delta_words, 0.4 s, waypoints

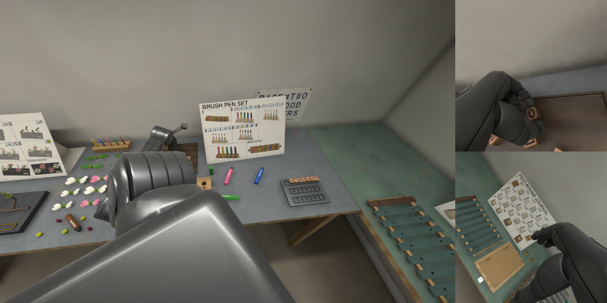R 605 190 -172, 0 100 0, 84 0 55, 96, tips 15 -12 123, 21 106 124, 4 106 125, -13 107 122, -28 104 102. L -282 645 610, 17 98 10, 51 0 -86, 15, tips 15 -25 124, 15 -68 125, 7 -43 74, -10 -41 66, -21 -39 59. Base. Head 57 48. Camera 671, 0 75 66, 100 0 0

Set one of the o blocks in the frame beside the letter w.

R right 0 L right 0 cw 1 close 10t499493500i500509500m500500500r500500499l499500500 B500500500
